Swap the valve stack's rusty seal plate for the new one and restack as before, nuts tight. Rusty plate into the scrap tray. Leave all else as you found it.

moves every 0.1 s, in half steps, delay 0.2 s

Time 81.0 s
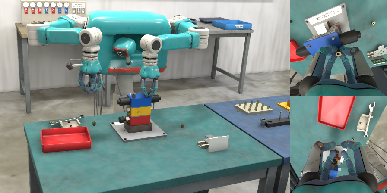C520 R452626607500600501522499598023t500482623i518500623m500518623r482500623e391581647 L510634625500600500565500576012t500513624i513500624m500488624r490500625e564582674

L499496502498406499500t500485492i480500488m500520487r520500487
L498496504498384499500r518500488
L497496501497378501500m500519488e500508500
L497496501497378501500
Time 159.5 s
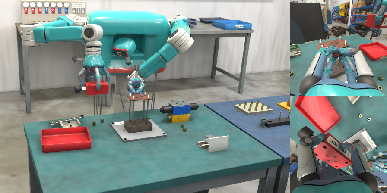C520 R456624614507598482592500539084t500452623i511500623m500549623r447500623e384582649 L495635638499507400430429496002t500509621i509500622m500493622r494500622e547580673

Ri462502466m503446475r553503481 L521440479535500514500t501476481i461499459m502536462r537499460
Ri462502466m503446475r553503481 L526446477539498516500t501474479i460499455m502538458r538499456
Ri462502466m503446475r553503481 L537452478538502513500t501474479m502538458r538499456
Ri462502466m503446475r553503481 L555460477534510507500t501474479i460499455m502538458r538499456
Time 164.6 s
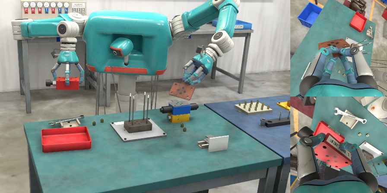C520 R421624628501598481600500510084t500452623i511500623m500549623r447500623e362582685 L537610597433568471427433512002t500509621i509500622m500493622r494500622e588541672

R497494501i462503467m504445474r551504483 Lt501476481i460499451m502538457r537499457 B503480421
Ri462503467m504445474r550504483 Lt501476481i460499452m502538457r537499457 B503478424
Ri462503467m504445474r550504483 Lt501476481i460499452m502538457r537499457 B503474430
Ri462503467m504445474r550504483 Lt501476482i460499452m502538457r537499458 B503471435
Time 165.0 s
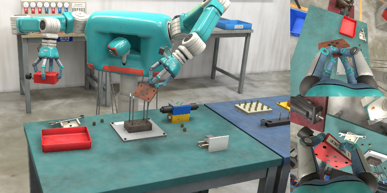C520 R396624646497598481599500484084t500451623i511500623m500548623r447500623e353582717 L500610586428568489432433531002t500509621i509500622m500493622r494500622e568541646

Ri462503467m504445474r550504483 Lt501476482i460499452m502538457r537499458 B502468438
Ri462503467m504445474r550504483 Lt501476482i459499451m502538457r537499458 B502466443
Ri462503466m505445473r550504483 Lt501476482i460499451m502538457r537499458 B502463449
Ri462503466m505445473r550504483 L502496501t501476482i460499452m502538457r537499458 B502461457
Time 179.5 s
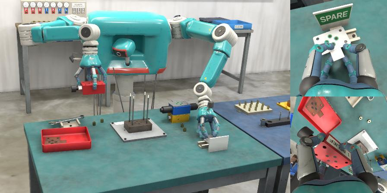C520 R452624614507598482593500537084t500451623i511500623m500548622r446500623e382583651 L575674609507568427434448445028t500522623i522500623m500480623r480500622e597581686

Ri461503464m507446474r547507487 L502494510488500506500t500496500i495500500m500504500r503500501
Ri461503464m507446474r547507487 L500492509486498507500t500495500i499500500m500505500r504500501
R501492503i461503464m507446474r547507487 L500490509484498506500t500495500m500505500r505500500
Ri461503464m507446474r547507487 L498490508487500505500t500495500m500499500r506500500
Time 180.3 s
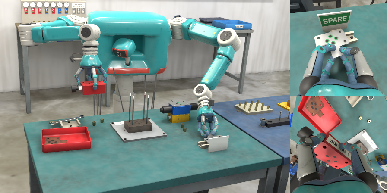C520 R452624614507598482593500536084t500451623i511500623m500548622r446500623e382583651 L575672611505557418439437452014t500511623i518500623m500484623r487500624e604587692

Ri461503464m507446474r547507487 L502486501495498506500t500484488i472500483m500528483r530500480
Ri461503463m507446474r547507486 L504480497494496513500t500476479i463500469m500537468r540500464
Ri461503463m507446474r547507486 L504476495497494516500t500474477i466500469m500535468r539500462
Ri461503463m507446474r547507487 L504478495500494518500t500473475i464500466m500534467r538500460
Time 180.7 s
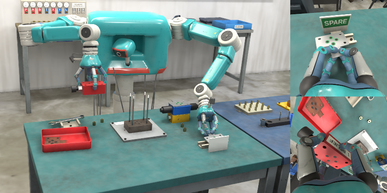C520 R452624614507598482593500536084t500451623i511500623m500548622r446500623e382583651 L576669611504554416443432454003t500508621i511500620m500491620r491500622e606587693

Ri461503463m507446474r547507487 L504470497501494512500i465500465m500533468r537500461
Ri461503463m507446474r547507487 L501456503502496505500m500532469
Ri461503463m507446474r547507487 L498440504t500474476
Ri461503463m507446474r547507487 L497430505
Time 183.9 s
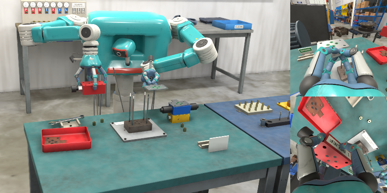C520 R452624614507598482593500536084t500451623i511500623m500548622r446500623e382582651 L506629639503506400430429494002t500507621i509500620m500492620r492500621e569597673

Ri461503463m507447474r546507487 L449496491500500500500i465503461m499531472r537503463
Ri461503463m507446474r546507487 L477496498i465503461m499531472r536503463
Ri461503463m507446473r546507487 Li465503461m499531473r536503463
Ri461503463m507446473r546507487 L501496503i465503461m499531473r536503463
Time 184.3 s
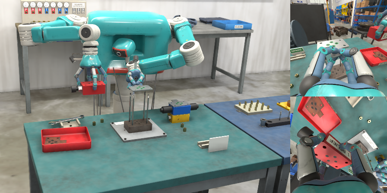C520 R452625614507598482593500536084t500451623i511500623m500548622r446500623e382583651 L495629637504507400430429492002t500507621i509500620m500492620r492500621e558600672

Ri461503463m507446474r546507487 Li465503461m499531473r536503463
Ri461503463m507447474r546507487 L498500504i465503461m499530473r536503463
Ri461503463m507446474r546507487 L500510504i465503461m499530473r536503463
Ri461503463m507446473r546507487 L499520506i465503461m499530474r536503464
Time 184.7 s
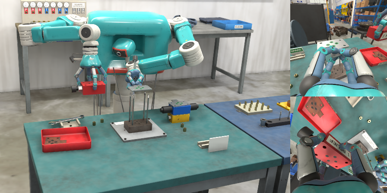C520 R452624614507598482593500536084t500451623i511500623m500548622r446500623e382583651 L495630637503507400430429493002t500507621i509500620m500492620r492500621e558600672

Ri461503463m507446473r546507487 L500520504i465503461m499530474r536504464
Ri461503463m507446474r546507487 L500514504i465503461m499530474r536504464
Ri461503463m507447474r546507487 L501510503i465503460m499530474r536504463
Ri461503463m507446474r546507487 L501510503i465503460m499530474r536504464
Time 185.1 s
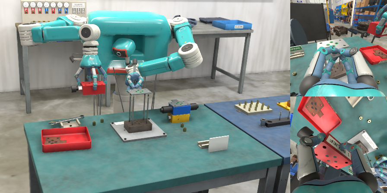C520 R452624614507598482593500536084t500451623i511500623m500548622r446500623e382583651 L495634637503507400430429493002t500507621i509500620m500492620r492500621e557603673

Ri461503463m507446473r546507487 L499510502i465503460m499530474r536504464
Ri461503463m507446473r546507487 L498508504i465503460m499530475r536504464
Ri461503463m507446474r546508487 L498504504i465504460m499530475r536504464
Ri461503463m507447474r546508487 Li465504460m499529475r536504464
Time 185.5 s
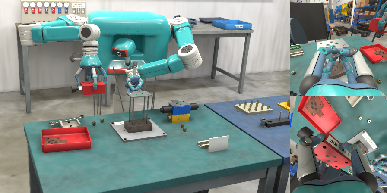C520 R452624614507598482593500536084t500451623i511500623m500548622r446500623e382583651 L495637637503507400430429493002t500507621i509500620m500492620r492500621e557604673

Ri461503463m507447474r546508487 L501496503i465504460m499529475r536504464
Ri461503463m507446473r546508487 Li465504460m499529475r536504464
Ri461503463m507446473r546508487 Li465504460m499529476r536504464
Ri461503463m507446474r546508487 Lt499473476i465504460m499529476r536504464
Ri461503463m507447474r546508487 L499512502i465504460m499529476r536504464
Ri461503463m507447474r546508487 L499536502i465504459m499529476r536504464
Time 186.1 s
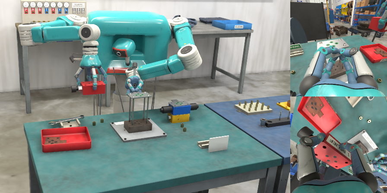C520 R452624614507598482593500536084t500451623i511500623m500548622r446500623e382583651 L495637637503507400430429492002t500507621i509500620m500492620r492500621e557605673

Ri461503463m507446473r546508487 L500560504i465504459m499529476r536504464
Ri461503463m507446473r546508487 L500572504t499473476i465504459m499529476r536504464
Ri461503463m507446474r546508487 L500578504t499473476i465504459m499529476r536505464
Ri461503463m507447474r546508487 L499578502i465504458m499529476r536505464
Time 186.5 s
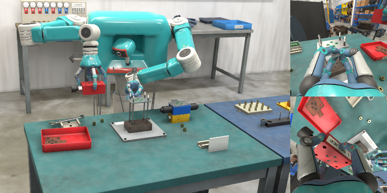C520 R452624614507598482593500536084t500451623i511500623m500548622r446500623e382583651 L495647637504507400430429492002t500507621i509500620m500492620r492500621e555612675

Ri461503463m507447474r546508487 L499564502503500499500t499473476i465504459m499528477r536505465
Ri461503463m507446473r546508487 L501546503509500500500t499473476i465504459m499528477r536505465
Ri461503463m507446473r546508487 L500530504518500500500t499473476i465504459m498528477r536505465
Ri461503463m507446474r546508487 L501524503526500501500t499475479i466502462m499526480r535503468
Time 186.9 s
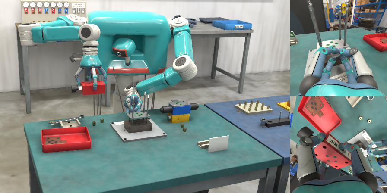C520 R452624614507598482593500536084t500451623i511500623m500548622r446500623e382583651 L495663637504509400430429491002t500507621i509500620m500492620r492500621e553620679

Ri461503463m507447474r546508487 L499514502522500501500t500488492i481502487m499513493r518502489
Ri461503463m507447474r546508487 Lt500501500i501500500m500501500r500500501
Ri461503463m507446473r546508487 Lt500502500i502500500m500499499r499500499
Ri461503463m507446473r546508487 Lt500503500i503500500m500498499r498500499
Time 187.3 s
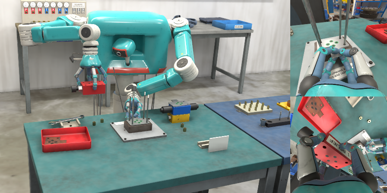C520 R452624614507598482593500536084t500451623i511500623m500548622r446500623e382583651 L495668637504523403431430481003t500507621i509500620m500491621r491500622e555620679

Ri461503463m507446474r546508487 Lt500503500i504500500m500497499r497500499
Ri461503463m507447474r546508487 Lt500507501i508500502m500494501r493500500
Ri461503463m507447474r546508487 Lt500509502i508500503m500491502r491500501
Ri461503462m507446473r546508487 Lt500508501i505500502
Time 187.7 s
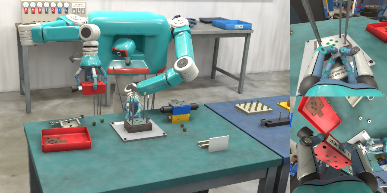C520 R452624614507598482593500536084t500451623i511500623m500548622r446500623e382583651 L495668637504523403431431481011t500511621i512500620m500487621r488500622e555620679

Ri461503463m507446473r546508487 Lt500504501i503500502m500496501r496500501
Ri461503463m507447474r546508487 Lm500499501
Ri461503463m507447474r546508487 Lm500499501
Ri461503463m507447474r546508487
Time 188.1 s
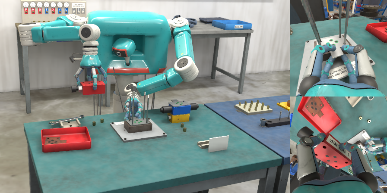C520 R452624614507598482593500536084t500451623i511500623m500548622r446500623e382583651 L494668637504523403430431481025t500520623i519500622m500481622r480500623e555620679

Ri461503463m507446473r546508487
Ri461503463m507446473r546508487 Lm500498501
Ri461503463m507447474r546508487
Ri461503463m507447474r546508487
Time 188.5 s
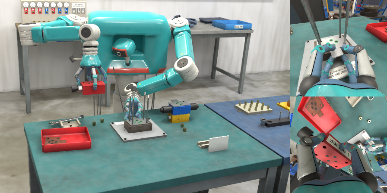C520 R452624614507598482593500536084t500451623i511500623m500548622r446500623e382583651 L494668637504523403430431481025t500520623i520500623m500481623r480500623e555620679

R506494505i461503463m507447474r546508487 L501496507
R524494511i461503463m507446473r546508487 L501490525m500498502
R546492520i461503463m507446473r546508487 L505484545498502499500m500499501
R569492528498498499500i461503463m507447474r546508487 L523474555494504499500m500501500
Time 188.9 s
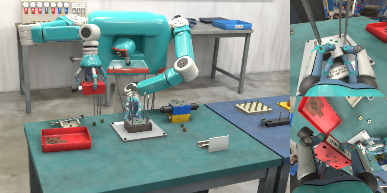C520 R453625615507598482593500536084t500451623i511500623m500548622r446500623e383583650 L495668638504523403430431481026t500520623i520500623m500480623r480500623e555620679

R581492534i461503463m507447474r546508487 L542464557489506499500
R589494536i461503463m507447474r546508487 L563458563487506500500m500501499e552492502
R589494536i461503462m507446473r546508487 L578460570487504500500e580516522
R591494536500498500500i461503462m507446473r546508487 L587474574491502500500e604542551
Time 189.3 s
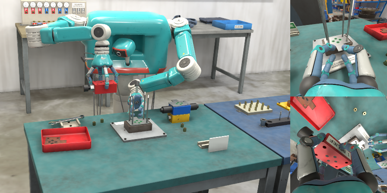C520 R468624621507598482593500537084t500451623i511500623m500548622r446500623e396583646 L501662649500518402430430487026t500520623i520500623m500480624r480500623e562619679

R591492536i461503463m507447474r546508487 L591486574494500499500e613552574
R587492537498498499500i461503463m507447474r546508487 L594494573494498499500e617550590
R578492532i461503463m507447474r546508487 L593496570493498501500e616540606
R562492527i461503462m507446473r546508487 L591496570493500501500e612522615
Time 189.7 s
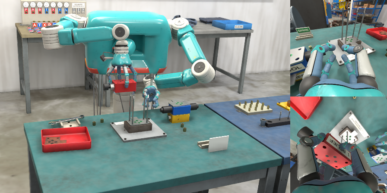C520 R488624628507598482592500538084t500451623i511500623m500548622r446500623e414583644 L520657665499512401429430492026t500520623i520500623m500480623r480500623e586628693

R543494521i461503462m507446473r546508487 L586496567493500501500e601506614
R521494512i461503463m507447474r546508487 L569498555493498501500e577500603
Ri461503463m507447474r546508487 L548498538e553496580
Ri461503463m507447474r546508487 L524496520e526496543
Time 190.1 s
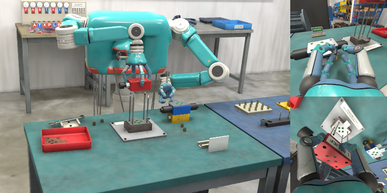C520 R500624633507598482592500539084t500451623i511500623m500548622r446500623e424582645 L539657679500507400429429495026t500520623i520500623m500480623r480500623e607630717

Ri461503463m507446474r546508487 L506496507498500499500e508498515
Ri461503463m507446473r546508487 Le499502502
Ri461503463m507447474r546508487
R499494502i461503463m507447474r546508487 L500498500
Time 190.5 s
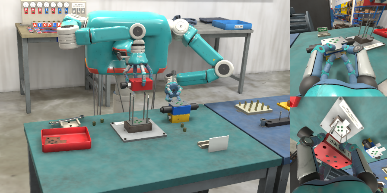C520 R500624633507598482592500539084t500451623i511500623m500548622r446500623e424582645 L543657682501505400429429496026t500520623i520500623m500480623r480500623e610630723

Ri461503463m507447474r546508487
R499502502502500501500i461503462m507446473r546508487 L499502493e500502504
R498516504504500502500i461503462m507446473r546508487 L499506479500498500500e498508513
R498520504503500504500i461503463m507447474r546508487 L499506475500496500500e498508508
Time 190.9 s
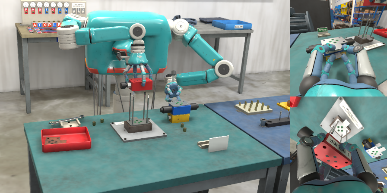C520 R500624633507598482592500539084t500451623i511500623m500548622r446500623e424582645 L543657682501505400429429496026t500520623i520500623m500480623r480500623e610630723

R499514502i461503463m507447474r546508487 L500502478
R499510502i461503463m507447474r546508487 L499500479
R498510504i461503462m507446473r546508487 L500498482t500498500i499500500m500502500r501500500
R500508504i461503462m507446473r546508487 L499498488t500495500i495500500m500505500r504500500
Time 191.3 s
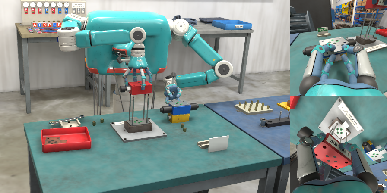C520 R499629633505599484592501539084t500451623i511500623m500548622r446500623e424585645 L543659677503505400429429494026t500520623i520500623m500480623r480500623e610631723

R501506503i461503462m507447474r546508487 L498498495t500495500
R498504504i461503462m507447474r546508487 Lt500495500i495500500m500505500r505500500
Ri461503463m507447474r546508487 L500496500t500495500i495500500m500505500r505500500
Ri461503462m507447474r546508487 Lt500495500i495500500m500505500r505500500
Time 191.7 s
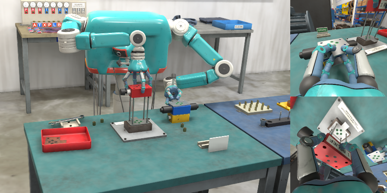C520 R500632633506599484592501539084t500451623i511500623m500548622r446500623e424586645 L543659674503505400429429494018t500515623i516500623m500484623r483500623e609630722

Ri461503462m507447474r546508487 Lt500495500i495500500m500505500r505500500
Ri461503462m507447474r546508487 Lt500500499i494500500m500506500r505500500
R499506502i461503462m507447474r546508487 Li498500500m500506500r505500500
R499526502i461503462m507447474r546508487 Lt500501499i500500499m500501499r505500500
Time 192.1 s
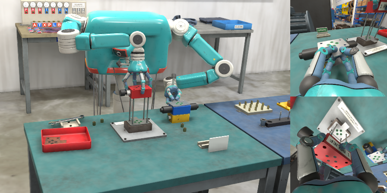C520 R499632633506599484592501538084t500451623i511500623m500548622r446500623e424587645 L543658674503505400429429494009t500511624i512500624m500489624r488500623e610630722

R498542504i461503462m507447474r546508487 Lt500490495i485500491m500514491r513500492
R498550504i461503462m507447474r546508487 Lt500477486i468500475m500530475r528500477
R498556504i461503462m507447474r546508487 Lt500475483i464500470m500533471r531500471
R498562504i461503462m507447474r546509487 Li466500471m500532473r530500473
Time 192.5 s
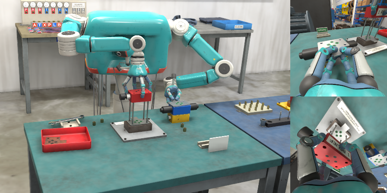C520 R500640633506599484592501538084t500451623i511500623m500548622r446500623e424591645 L543659674503506400429429494005t500510622i510500623m500492623r492500623e610630722

R498562504i461503462m507447474r546509487 Lr530500474
R498558504i461503462m507447475r546509487 Li465500469m500532471r531500472
R498546504i461503462m507447474r546509487 Lt500479485i466500471m500531473r530500474
R498532504i461503462m507447474r546509487 Lt500478484i465500470m500532472r531500473
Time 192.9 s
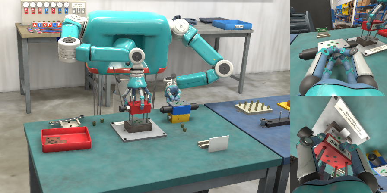C520 R500654633506599484592501538084t500451623i511500623m500548622r446500623e424599646 L543659674503505400429429494002t500508622i509500623m500493622r493500622e610630722

R498522504i461503462m507447474r546509487 Lt500475480i462500464m500535466r534500467
R498518504i461503462m507447474r546509487 Lt500473477i460500458m500538461r536500461
R498510504i461503462m507447474r546509487 Lt500471475i459500454m500539457r538500458
Ri461503462m507447474r546509487
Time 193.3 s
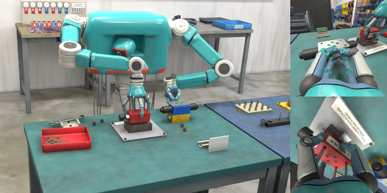C520 R500661633506599484592501538084t500451623i511500623m500548622r446500623e424603647 L543659674503505400429429494002t500508622i509500623m500493622r493500622e610630722

Ri461503462m507448475r546509487 Lt500472476
Ri461503462m507448475r546509487 Li459500455m501539457
R498500504t500533492i463502468m504449478r544505489
R498498504t500515499i481502489m503475496r520503499
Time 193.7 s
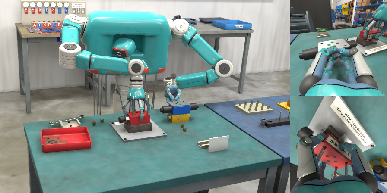C520 R500663633506599484592500538084t500451623i511500623m500548622r446500623e424603647 L543659674503505400429430494001t500508621i509500623m500493622r493500622e610630722

Rt500499500i500500501m500500501r500500501
R498496504t500498500i502500500m500502500r499500500
Rt500497500i503500500m500502500r498500500
R499496502t500497500i504500499m500503500r498500500
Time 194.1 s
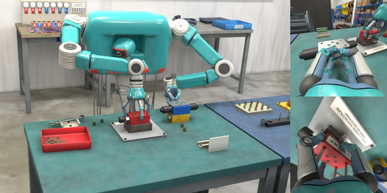C520 R500663633506599484592500538087t500450623i512500624m500550623r444500623e424603647 L543659674503505400429430494001t500508621i509500623m500493622r493500622e610630722

R500494500t500492500i515500499m500508500r492500500
R500480500498500499500t500485500i531500500m500517500r483500500
R500462500497500496500t500488500i538500500m500513500r486500500
R501442503497500496500t500495500i538500500m500506500r495500500 L499482502
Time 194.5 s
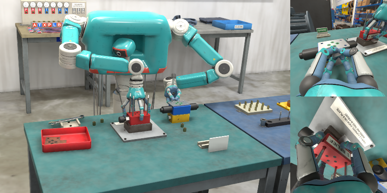C520 R499662633506599484592501538098t500444623i519500623m500556623r438500623e424602647 L543659674503505400429430494001t500508621i509500623m500493622r493500622e610630722

R499426502496500498500t500502500m500498500r504500500 L500462500
R500404504r507500500 L498448486t501475480i461500459m501537463r535500463
R497388505500500500500r507500500 L495444469t501480486i466500469m502531473r530500473
R491386505502494501500r506500500 L489446439498504499500t501478483i464500465m502534469r532500469
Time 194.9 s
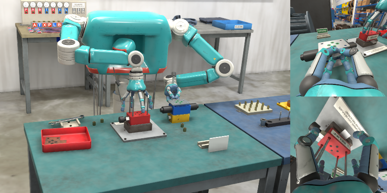C520 R499649633508598482592500538114t500437623i559500624m500564623r431500623e422595645 L543654674502506400429429494002t500508621i509500623m500493622r493500622e611628721

R482396505501486503500t500503500i498500500m500498500r502500500 L484450413t501475480i461500460m502537464r535500464e494456442
R462432506500456509500t500511500i490500500m500490500r508500500 L484444402498504499500t501472476i459500454m501539458r538500458e492448437
R437476508501418516500t500511500i488500500m500488500r512500500 L484432408t501472476i459500453m501539457r538500457e494444442
R421502509504396520500t500509500i488500500m500488500r512500500 L490428438500502500500t501472476m501539457
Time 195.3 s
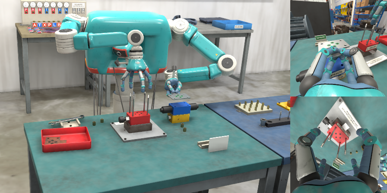C520 R497626634508598483589501546110t500439623i561500623m500562623r437500623e419583644 L541643659500505400429430496002t500508622i509500623m500493622r493500622e610619710

R418508510504390520500t500505500i488500500m500488500r512500500 L494432471t501472476m501539457
R420510511505388518500t500504500i488500500m500488500r512500500 L499454493t501472477m502539458
R421510509504388515500t500504500i488500500m500488500r512500500 L500478500t501472477m502539458
R421518507505388513500t500506500i488500500m500488500r512500500 Lt501472477m502539458
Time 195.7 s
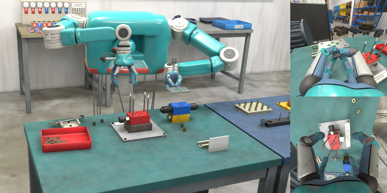C520 R480627636505599489532509594084t500450623i546500623m500548623r450500623e403583645 L539629647499505400429429497002t500508621i509500623m500493622r493500622e610610705

R426528507507388512500t500508500i488500500m500488500r512500500 Lt501472477m502539458
R432542508506390510500t500509500i488500500m500488500r512500500 Lt501472477m502539458
R439554507504394506500t500512500i488500500m500488500r512500500 Lt501472477m502539458
R448566507502396505500t500512500i488500500m500488500r512500500 Lt501472477m502539458
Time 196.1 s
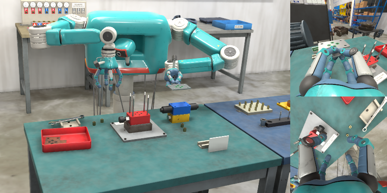C520 R464632637502600496452505588064t500457623i533500623m500534623r464500623e389585648 L539628647499505400429429497002t500508622i509500623m500493622r493500622e610610704

R460574505503398504500t500512500i492500500m500488500r512500500 L499496502t501472477m502539458
R469580505503398504500t500512500i494500500m500494500r506500500 Lt501472477m502539458
R474580503501398503500t500512500i496500500m500495500r506500500 Lt501472477i459500452m502539458
R477572502502398501500t500505499i491500497m500491497r509500497 Lt501472477m502539458
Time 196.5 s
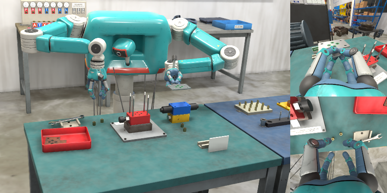C520 R454648638501600499405501531037t500471623i521500623m500521624r477500624e381593652 L539628647499505400429429497002t500508622i509500623m500493622r493500622e610610704

R480558504504400502500t500500499i499500500m500498500r502500500 Lt501472477m502539458
R488536503502428501500t500505498i493500497m500493497r507500497 Lt501473477m502539458
R495514502500468500500t500516493i481500489m500481489r519500489 Lt501473477m502539458
R499500502t500499501i502500501m500502501r499500501 Lt501473477m502539458
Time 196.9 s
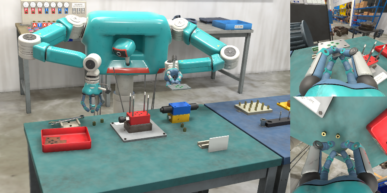C520 R449662638500600500408500460024t500478622i516500622m500515622r483500622e379597654 L539628647499505400429429497002t500508622i509500623m500493622r493500622e610610704

Rt500498501i502500501m500503501r498500501 Lt501473477m502539458
R501496503500500500500t500494504i511500505m500510505r490500505 Lt501473477m502539457
Lt501473477i459500451m502539458
L493496501t501473477m502539458
